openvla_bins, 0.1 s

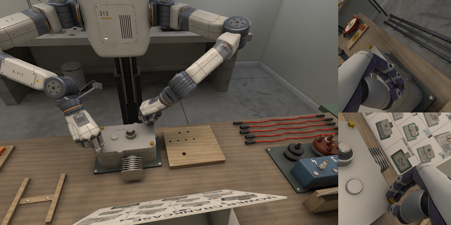R -249 118 616, 0 80 61, 68 44 -58, 6, tips 10 35 124, 23 55 125, 6 57 125, -10 43 58, -22 41 52. L -73 39 716, -7 77 63, 99 14 -6, 0, tips 16 -41 123, 24 -55 125, 5 -54 124, -10 -43 56, -23 -42 51. Base. Camera 604, 3 -77 -63

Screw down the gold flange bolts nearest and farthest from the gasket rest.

128 128 128 126 157 150 11 128 126 128 129 130 128 129 129 128 128 127 129 128 128 128 128 128 128 127 154 151 0 128 128 128 128 128 128 128 128 128 128 128 128 128 128 128 128 128 128
